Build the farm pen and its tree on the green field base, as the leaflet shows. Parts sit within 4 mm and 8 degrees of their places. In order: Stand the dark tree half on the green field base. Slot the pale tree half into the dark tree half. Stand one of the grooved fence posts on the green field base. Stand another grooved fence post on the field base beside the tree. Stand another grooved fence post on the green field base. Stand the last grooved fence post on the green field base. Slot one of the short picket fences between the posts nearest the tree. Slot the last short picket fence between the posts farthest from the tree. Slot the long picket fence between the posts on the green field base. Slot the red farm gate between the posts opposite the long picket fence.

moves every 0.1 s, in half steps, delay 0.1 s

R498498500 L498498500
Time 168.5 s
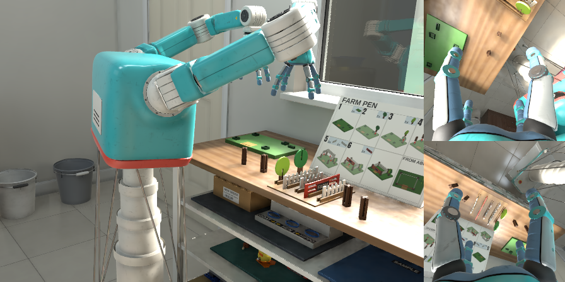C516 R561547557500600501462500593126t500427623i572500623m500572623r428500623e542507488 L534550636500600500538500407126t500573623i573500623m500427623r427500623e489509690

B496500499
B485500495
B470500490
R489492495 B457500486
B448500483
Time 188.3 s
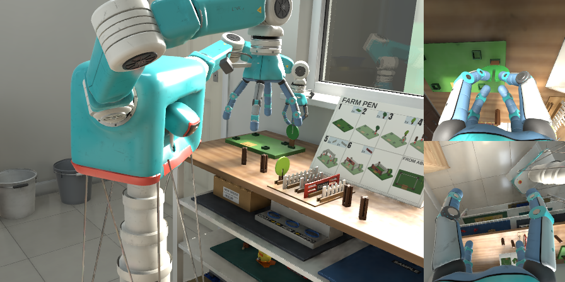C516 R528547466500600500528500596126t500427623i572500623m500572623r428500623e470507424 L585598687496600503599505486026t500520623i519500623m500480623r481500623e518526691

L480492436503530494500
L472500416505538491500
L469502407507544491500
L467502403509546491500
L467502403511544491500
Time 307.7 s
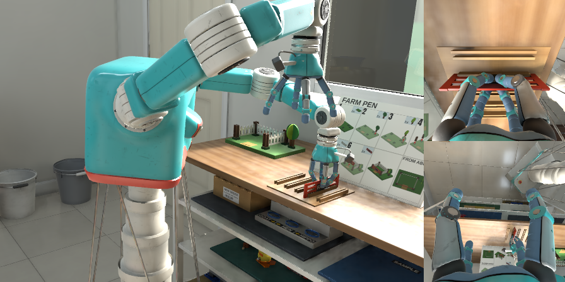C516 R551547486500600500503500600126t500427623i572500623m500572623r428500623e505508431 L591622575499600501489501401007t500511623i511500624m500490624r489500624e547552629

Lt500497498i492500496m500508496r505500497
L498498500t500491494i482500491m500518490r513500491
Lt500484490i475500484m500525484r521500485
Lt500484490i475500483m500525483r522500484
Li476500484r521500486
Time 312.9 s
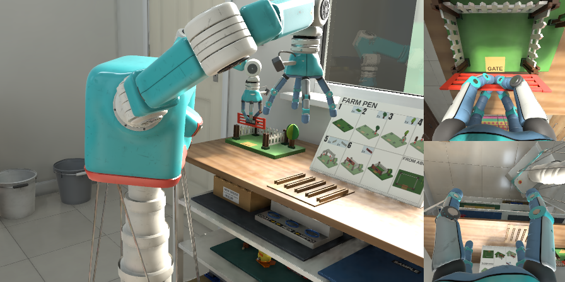C516 R550547486500600500503500600126t500427623i572500623m500572623r428500623e505508431 L542599700501600502599500490003t500509622i508500623m500492623r492500622e473523700

L500502500500498502500t501486491i476499483m503524483r520499486
L500508500500496504500i476499483m503524483r520499487
L500514500t501486492i476499483m503524483r520499487
L500514500t501486492i476499483m503524483r520499487
L500514500t501486491i476499483m503524483r520499486
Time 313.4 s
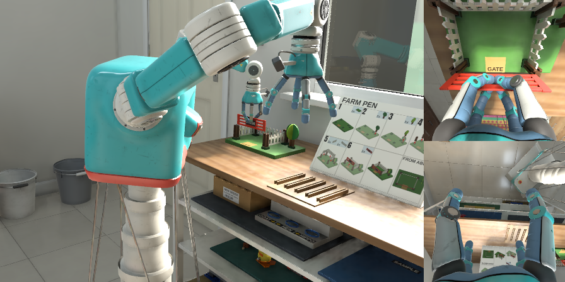C516 R551547486500600500503500600126t500427623i572500623m500572623r428500623e505508431 L542602700498600502600502491003t500509622i508500623m500492623r492500622e475524701

L500516498t501486491i476499483m503524483r520499486
L498526498t501486491i476499483m503524483r520499486
L498536500t501486491i476499483m503524483r520499486
L498542500t501486491i476499483m503524483r520498486
L500540500t501486491i476499483m503524483r520498486
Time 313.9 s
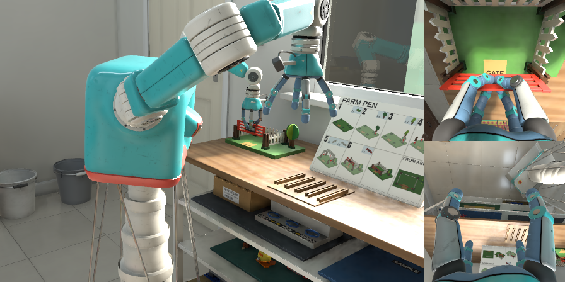C516 R550547486500600500503500600126t500427623i572500623m500572623r428500623e505508431 L542609700498600502600502491003t500508622i508500623m500492623r492500622e477526701

L500530498t501486491i476498483m503524483r520498486
L498518498t501486491i476498483m503524483r520498486
L498508500t501486491i476498483m503524483r520498486
L498502500t501486491i476498482m503524482r520498486
Lt501486491i476498482m503524482r520498486
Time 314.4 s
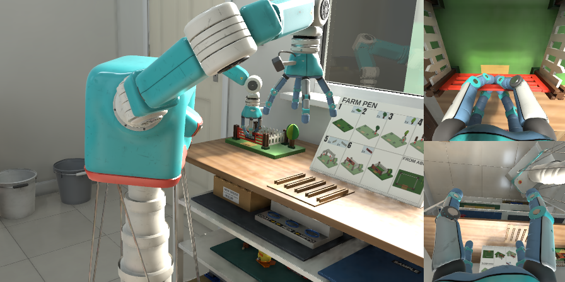C516 R550547486500600500503500600126t500427623i572500623m500572623r428500623e505508431 L542616700499600502600502491003t500508622i509500623m500492623r492500622e480528701

Lt501486491i476498483m503524483r520498487
Lt501486491i476498483m503524483r520498486
Lt501486491i476498483m503524483r520498486
Lt501486491i476498483m503524483r520498487
Lt501486491i476498483m503524483r520498487
Lt501490494i481499488m502519488r515499491
Lt500496498i493499496m501507496r505499497
Lt500501500i501500500m500499500r499500500
Lt500502500i502500500m500498500r498500500
Lt500503500i503500500m500497500r497500500
Lt500504500i504500500m500496500r496500500
Lt500509500i509500500m500490500r491500500
Lt500508500i509500499m500490499
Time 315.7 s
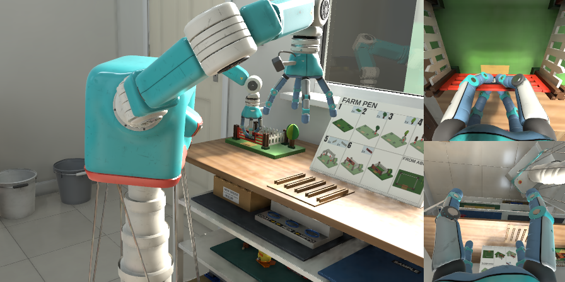C516 R550547486500600500503500600126t500427623i572500623m500572623r428500623e505508431 L542617699498600502600502491012t500513623i513500623m500488623r488500622e480528701

Lt500504501i506500500m500494500r495500501
Lt500501500i502500500
L500494500
L500486500
L500474500
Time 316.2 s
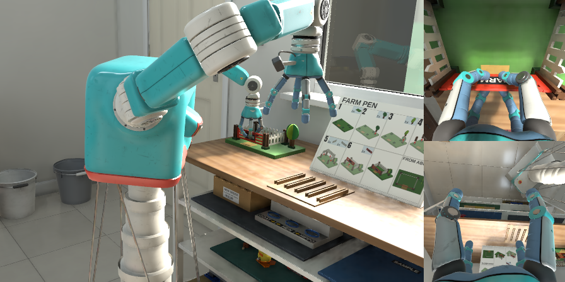C516 R550547486500600500503500600126t500427623i572500623m500572623r428500623e505508431 L542616699498600502600502491025t500519623i519500623m500481623r481500623e480528701

L500456500500498500500
L502436500500492500500t500505501i505500501m500495500r495500500
L505418506500476500500t500513501i513500501m500487500r486500500
L511406509498462500500t500521500i521500500m500479500r479500500
L511408513498454500500t500518500i519500500m500481500r481500500
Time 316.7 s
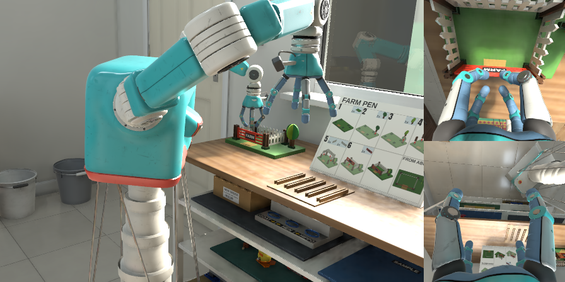C516 R550546486500600500503500600126t500427623i572500623m500572623r428500623e505508431 L543600700499600502600501504039t500527624i526500624m500474623r475500623e475524701

L511412511498454498500
L509426509498460498500
L509440507500468500500
L505460506500478500500
L502476504500488500500
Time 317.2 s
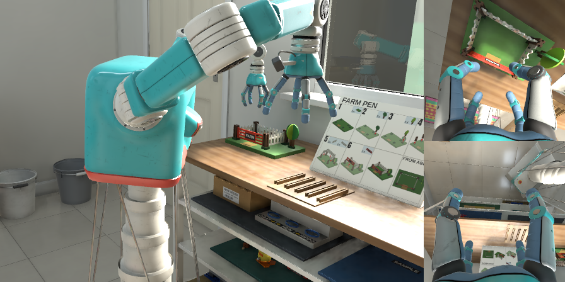C516 R550546486500600500503500600126t500427623i572500623m500572623r428500623e505508431 L546581702499600500592501539070t500541623i542500623m500458623r459500623e475522700

L500488502
hold
L500498500500500500500
hold
hold
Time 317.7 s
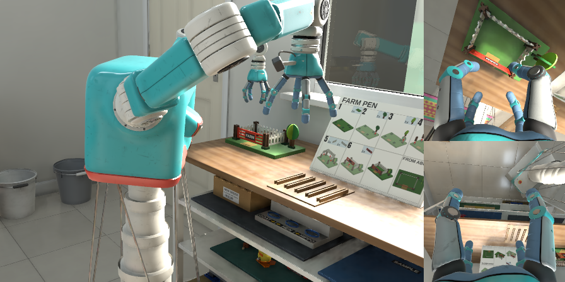C516 R550547486500600500503500600126t500427623i572500623m500572623r428500623e505508431 L547579703499600500591501542070t500541623i542500623m500458623r459500623e475522700

hold
L498498500
hold
hold
hold
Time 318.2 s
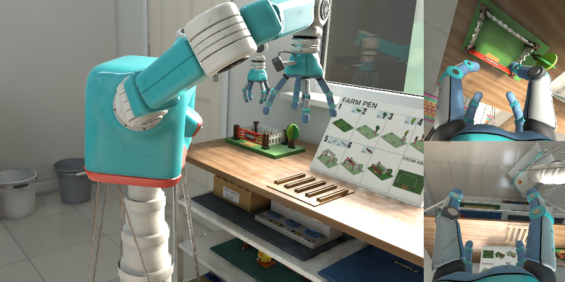C516 R550547486500600500503500600126t500427623i572500623m500572623r428500623e505508431 L547579703499600500591501542070t500541623i542500623m500458623r459500623e475522700

done
